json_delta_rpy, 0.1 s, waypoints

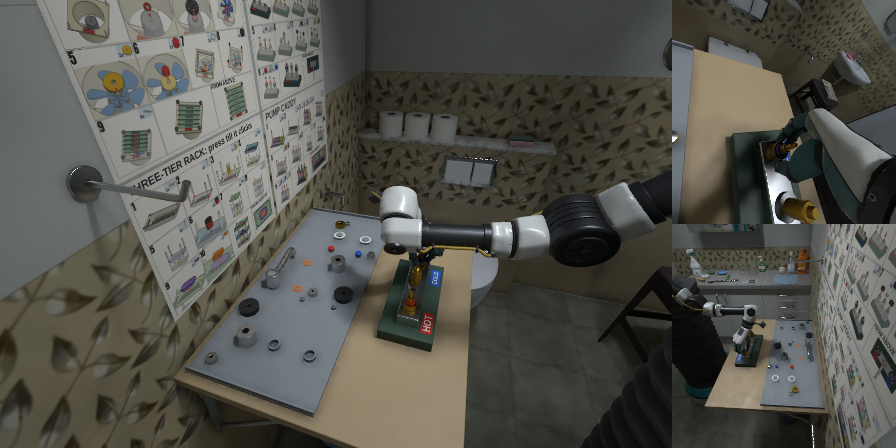R 445 -440 85, 0 0 -100, -80 -60 0, 20, tips 14 29 124, 23 65 125, 6 64 125, -10 43 56, -22 42 51. Base. Camera 582 246 638, 9 -83 -55, -100 -9 -3

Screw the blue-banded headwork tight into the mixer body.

{"arm": {"position": {"x": 0.2, "y": -0.8, "z": 0.5}, "rotation": {"roll": 0.1, "pitch": 0.0, "yaw": 5.5}, "grip": 0.28, "thumb": {"thumb_x": -1.3, "thumb_y": -4.2, "thumb_z": -0.3}, "index": {"index_x": 0.1, "index_y": 4.2, "index_z": 0.1}, "middle": {"middle_x": 0.0, "middle_y": 5.3, "middle_z": 0.2}, "ring": {"ring_x": -0.1, "ring_y": -0.7, "ring_z": 0.3}, "little": {"little_x": 0.6, "little_y": -0.9, "little_z": -0.2}}, "base": {"forward": -0.2, "left": 0.0, "turn_left": 0.0}}
